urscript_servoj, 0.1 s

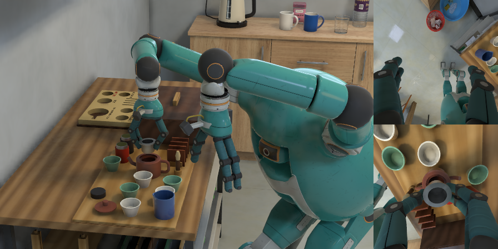R joints 127 85 -75 122 108 -92 118, 441 -221 110, 1 0 -100, 61 -79 1, 33, tips 0 -25 145, 12 26 146, -12 25 146. L joints 159 73 -103 77 -60 105 -55, 547 275 273, 0 0 -100, 0 -100 0, 126, tips 0 75 145, 12 -74 147, -12 -74 147. Torso joints 310. Base. Camera 1206 1230 876, -48 -78 -39, -85 53 0
servoj([2.2115, 1.4863, -1.3081, 2.1236, 1.8930, -1.6119, 2.0644]) # right
rq_move(187) # right
set_thumb([0.000, -0.025, 0.145]) # right
set_index([0.012, 0.026, 0.146]) # right
set_middle([-0.012, 0.025, 0.146]) # right
servoj([2.7760, 1.2814, -1.7991, 1.3427, -1.0552, 1.8311, -0.9615]) # left
rq_move(0) # left
set_thumb([0.000, 0.075, 0.145]) # left
set_index([0.012, -0.074, 0.147]) # left
set_middle([-0.012, -0.074, 0.147]) # left
set_torso([0.310])
set_base([0.000, 0.000, 0.0000])

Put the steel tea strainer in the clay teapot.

servoj([2.2016, 1.4783, -1.3149, 2.1348, 1.8746, -1.6073, 2.0779]) # right
rq_move(217) # right
set_thumb([0.000, -0.018, 0.143]) # right
set_index([0.012, 0.020, 0.145]) # right
set_middle([-0.012, 0.021, 0.145]) # right
